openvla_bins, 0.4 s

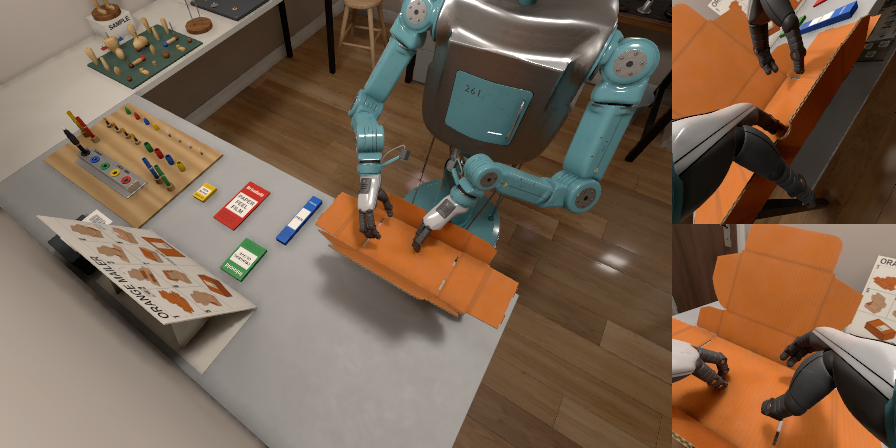R 125 0 933, 44 70 55, -55 70 -46, 66, tips 12 6 124, 21 87 125, 4 86 125. L 263 27 968, 8 53 84, 81 -52 25, 96, tips 15 11 123, 21 -103 125, 2 -109 124. Base. Camera 853, -5 -55 -83

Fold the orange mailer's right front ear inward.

97 66 139 110 158 111 173 129 129 129 128 128 128 128 128 128 128 128 128 128 128 128 227 128 128 128 128 128 128 129 131 129 128 128 128
